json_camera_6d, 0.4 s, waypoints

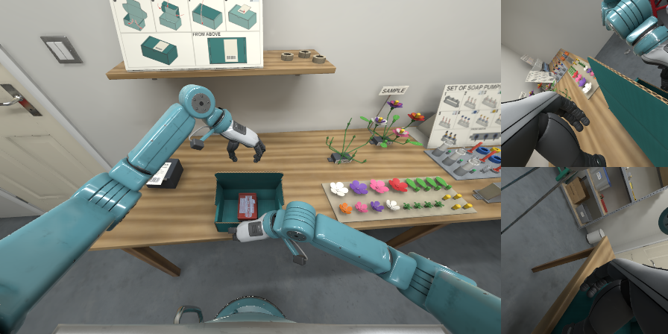R -5 209 537, -5 34 94, -99 9 -9, 56, tips 15 11 125, 21 82 125, 4 82 125. L -16 -28 529, 0 56 83, -100 3 -2, 50, tips 16 -14 124, 21 -79 125, 4 -79 125. Base. Head 0 48. Camera 585, 0 -67 -74
{"right": {"position": [-0.005, 0.209, 0.537], "rotation": [0.115, 0.937, -0.328, -0.992, 0.092, -0.086], "gripper": 0.056, "thumb": [0.015, 0.011, 0.125], "index": [0.021, 0.082, 0.125], "middle": [0.004, 0.082, 0.125]}, "left": {"position": [-0.016, -0.028, 0.529], "rotation": [0.030, 0.826, -0.563, -1.000, 0.026, -0.017], "gripper": 0.050, "thumb": [0.016, -0.014, 0.124], "index": [0.021, -0.079, 0.125], "middle": [0.004, -0.079, 0.125]}, "base": [0.000, 0.000, 0.000], "head": [0.001, 0.836]}

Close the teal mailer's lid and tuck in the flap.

{"right": {"position": [0.001, 0.176, 0.570], "rotation": [0.124, 0.990, -0.069, -0.987, 0.116, -0.108], "gripper": 0.056, "thumb": [0.015, 0.011, 0.125], "index": [0.021, 0.082, 0.125], "middle": [0.004, 0.083, 0.125]}, "left": {"position": [-0.016, -0.028, 0.529], "rotation": [0.030, 0.826, -0.563, -1.000, 0.026, -0.017], "gripper": 0.050, "thumb": [0.015, -0.014, 0.124], "index": [0.021, -0.079, 0.125], "middle": [0.004, -0.079, 0.125]}, "base": [0.000, 0.000, 0.000], "head": [0.000, 0.833]}
